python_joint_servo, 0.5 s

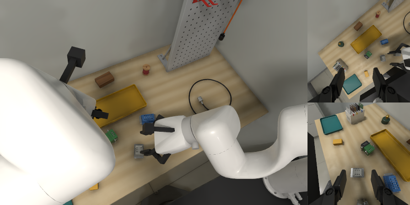R joints 66 6 -8 134 124 7 -130, 356 80 118, 28 63 -72, 92 -40 1, 56. L joints -22 -40 25 136 27 61 -43, 438 237 336, 37 -13 -92, -56 -82 -11, 63. Camera 208 206 764, 37 -28 -89, -42 -90 11
right.servo_j([1.154, 0.105, -0.131, 2.343, 2.169, 0.121, -2.266])
right.gripper.move(0.056)
left.servo_j([-0.382, -0.706, 0.441, 2.374, 0.468, 1.062, -0.758])
left.gripper.move(0.063)

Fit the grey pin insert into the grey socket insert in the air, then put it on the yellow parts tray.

right.servo_j([1.172, 0.137, -0.138, 2.314, 2.254, 0.115, -2.324])
left.servo_j([-0.372, -0.706, 0.439, 2.378, 0.472, 1.049, -0.774])
